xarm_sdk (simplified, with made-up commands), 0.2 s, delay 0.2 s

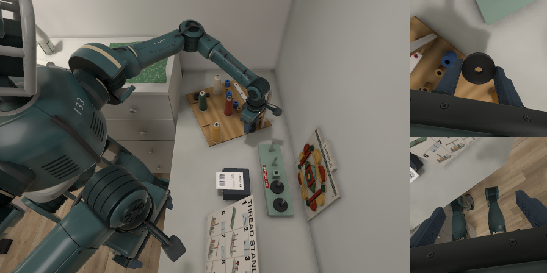R 399 -99 374, 0 0 -100, 0 -100 0, 110. L 467 442 107, 0 0 -100, -28 -96 0, 49. Base. Camera 553 -143 858, -26 51 -82, 91 41 -4
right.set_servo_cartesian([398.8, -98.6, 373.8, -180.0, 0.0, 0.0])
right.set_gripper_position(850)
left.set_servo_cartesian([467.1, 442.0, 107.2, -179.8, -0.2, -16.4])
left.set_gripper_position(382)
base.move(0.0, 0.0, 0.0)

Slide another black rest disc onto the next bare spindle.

right.set_servo_cartesian([398.6, -98.6, 374.0, -180.0, 0.0, 0.0])
left.set_servo_cartesian([533.1, 396.3, 141.3, -179.9, -0.1, -32.1])
left.set_gripper_position(343)
base.move(-0.1, -0.2, 0.0)
